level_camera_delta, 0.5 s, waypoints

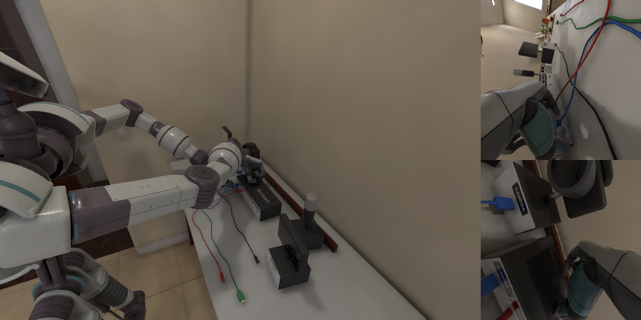R 97 717 968, 31 80 -51, 78 9 62, 17, tips 23 32 133, 27 85 135, 9 55 92. L -46 768 992, 64 70 31, -49 6 87, 14, tips 24 -34 133, 26 -82 135, 9 -55 93. Base. Camera 805, 0 51 86, 100 1 0

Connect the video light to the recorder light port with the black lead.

R496471446502503502496t501502500i498498500m500500500 L469476510498483513498t500499500i500501500m500500500 B500500500
